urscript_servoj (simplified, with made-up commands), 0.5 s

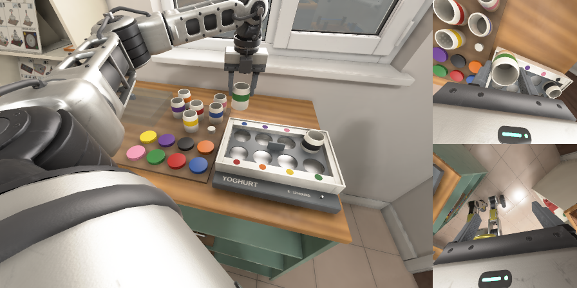R joints 149 70 -120 122 -60 102 -129, 310 -290 285, 0 0 -100, 0 -100 0, 110. L joints 96 57 -86 82 -90 98 67, 499 358 180, 3 3 -100, 66 -75 0, 55. Torso joints 390. Base. Head 46 45. Camera 97 58 445, 49 50 -71, 72 -70 0
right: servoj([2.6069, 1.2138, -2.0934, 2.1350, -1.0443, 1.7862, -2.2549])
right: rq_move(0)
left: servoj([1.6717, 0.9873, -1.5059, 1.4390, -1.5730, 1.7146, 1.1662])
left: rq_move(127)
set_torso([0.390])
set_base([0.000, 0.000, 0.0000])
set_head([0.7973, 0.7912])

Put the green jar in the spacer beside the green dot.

right: servoj([2.6093, 1.2120, -2.0913, 2.1317, -1.0407, 1.7894, -2.2556])
left: servoj([1.6894, 0.7750, -1.5291, 1.5383, -1.5308, 1.6847, 1.2228])
left: rq_move(155)
set_torso([0.388])
set_base([0.000, 0.000, 0.0001])
